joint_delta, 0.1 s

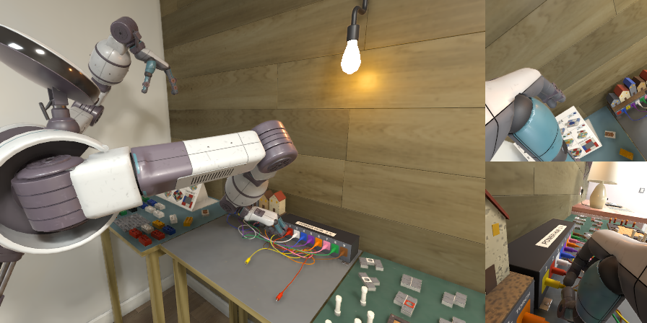R joints 124 23 -133 98 -123 98 -2, 779 -221 29, 46 -24 -86, 1 -96 27, 0, tips 24 46 134, 28 68 136, 9 54 92. L joints 139 54 -55 111 92 -115 55, 543 251 647, 0 0 -100, -100 0 0, 119, tips 21 14 152, 30 -130 154, 6 -130 154. Torso joints 462. Base. Camera -18 -770 570, 71 67 -22, 69 -73 -2

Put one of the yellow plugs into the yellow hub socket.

R500500501498500501502500t500504500i500499500m500501499 B500500500
